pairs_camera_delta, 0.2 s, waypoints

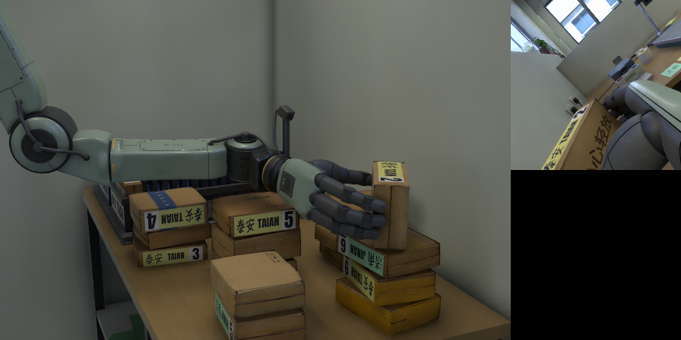R 189 39 1063, 97 21 -10, -16 26 -95, 115, tips 20 -23 142, 27 136 143, 5 134 146, -16 134 141. Base. Camera 521, -1 -96 -27

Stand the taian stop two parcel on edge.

position x=-1 y=-1 z=-1 thumb thumb_x=+0 thumb_y=+0 thumb_z=+0 index index_x=+0 index_y=+0 index_z=+0 middle middle_x=+0 middle_y=+0 middle_z=-1 ring ring_x=+0 ring_y=+1 ring_z=+0 | base forward=+0 left=+0 turn_left=+0.0
